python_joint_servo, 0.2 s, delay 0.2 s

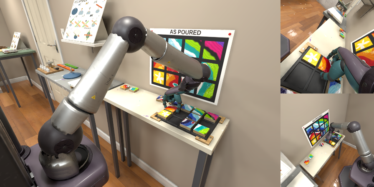R joints 15 43 -6 75 39 81 -124, 560 -61 24, -1 0 -100, -3 100 0, 36, tips 15 11 124, 15 82 125, 7 43 69, -10 40 61, -21 40 54. Torso joints 565. Base. Camera -20 -402 437, 64 62 -45, 69 -73 -2
arm.servo_j([0.256, 0.748, -0.109, 1.315, 0.675, 1.409, -2.169])
arm.gripper.move(0.036)
arm.move_thumb(0.015, 0.011, 0.124)
arm.move_index(0.015, 0.082, 0.125)
arm.move_middle(0.007, 0.043, 0.069)
arm.move_ring(-0.010, 0.040, 0.061)
arm.move_little(-0.021, 0.040, 0.054)
torso.move(0.565)
base.move(0.000, 0.000, 0.000)

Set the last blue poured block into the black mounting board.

arm.servo_j([0.254, 0.722, -0.108, 1.307, 0.670, 1.429, -2.149])
arm.gripper.move(0.037)
arm.move_thumb(0.015, 0.010, 0.124)
arm.move_middle(0.007, 0.044, 0.074)
arm.move_ring(-0.010, 0.041, 0.065)
arm.move_little(-0.021, 0.038, 0.058)
